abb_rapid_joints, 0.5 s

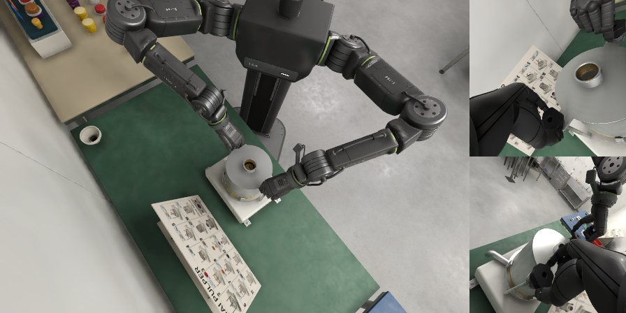R joints 120 42 -123 126 96 -32 8, 410 -48 1022, -1 -2 -100, 33 94 -2, 18, tips 10 17 104, 14 59 105, 6 36 58, -8 34 52, -17 33 47. L joints 113 46 -118 106 101 -39 2, 524 114 1024, -1 1 -100, -59 81 2, 18, tips 14 -17 104, 12 -60 105, 6 -36 59, -8 -34 53, -17 -33 47. Torso joints 737. Base. Camera 775 11 1844, -36 -4 -93, -30 95 7
T_ROB_R: MoveAbsJ [119.8,41.8,-122.9,125.9,96.2,-32.3,8.2], vmax, fine, tool0;
T_ROB_R: g_MoveTo 17.7;
T_ROB_R: Set_thumb [9.7,17.5,104.0];
T_ROB_R: Set_index [13.8,59.2,104.8];
T_ROB_R: Set_middle [5.5,36.4,57.7];
T_ROB_R: Set_ring [-8.0,33.8,51.8];
T_ROB_R: Set_little [-17.3,33.0,46.7];
T_ROB_L: MoveAbsJ [112.5,45.9,-118.1,106.4,100.8,-38.8,1.7], vmax, fine, tool0;
T_ROB_L: g_MoveTo 18.4;
T_ROB_L: Set_thumb [14.4,-17.4,104.4];
T_ROB_L: Set_index [11.8,-60.5,104.8];
T_ROB_L: Set_middle [5.6,-36.4,58.8];
T_ROB_L: Set_ring [-8.1,-34.2,52.5];
T_ROB_L: Set_little [-17.3,-32.7,47.4];
Set_torso [736.9];
Set_base [0.0,0.0,0.0];

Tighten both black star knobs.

T_ROB_R: MoveAbsJ [119.5,35.3,-118.2,136.7,58.9,-58.6,88.5], vmax, fine, tool0;
T_ROB_R: g_MoveTo 2.4;
T_ROB_R: Set_thumb [19.0,44.2,95.7];
T_ROB_R: Set_index [16.4,35.4,96.1];
T_ROB_R: Set_middle [5.5,36.4,54.5];
T_ROB_R: Set_ring [-8.0,33.8,48.9];
T_ROB_R: Set_little [-17.5,34.1,43.3];
T_ROB_L: MoveAbsJ [98.2,40.6,-101.4,85.2,130.5,-66.0,-66.0], vmax, fine, tool0;
T_ROB_L: g_MoveTo 3.3;
T_ROB_L: Set_thumb [14.1,-43.8,95.3];
T_ROB_L: Set_index [16.6,-33.4,95.4];
T_ROB_L: Set_middle [5.6,-36.4,54.5];
T_ROB_L: Set_ring [-8.0,-34.1,49.6];
T_ROB_L: Set_little [-17.3,-32.7,44.5];
Set_base [-0.1,0.0,0.0];
